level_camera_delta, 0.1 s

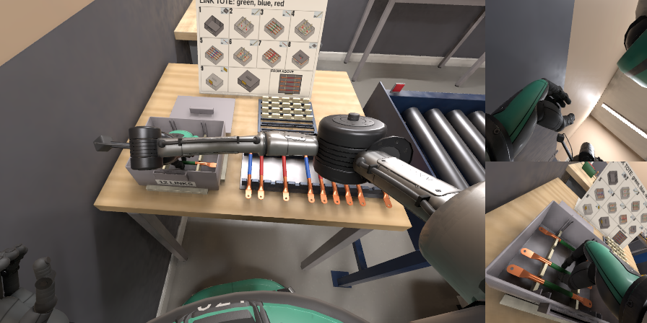R -157 459 337, 1 100 4, 12 -4 99, 2, tips 15 34 125, 17 58 127, 7 44 65, -9 41 58, -21 38 54. L -269 288 47, 33 -61 71, 89 46 -2, 21, tips 15 -29 124, 21 -64 126, 4 -65 125, -12 -65 122, -28 -67 110. Base. Head -10 49. Camera 481, 1 81 59, 100 -1 0

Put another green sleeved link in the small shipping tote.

R500500500500500500504t500497500i499504500m500500499r500500500l501500500 L500500500t500500500l500500500
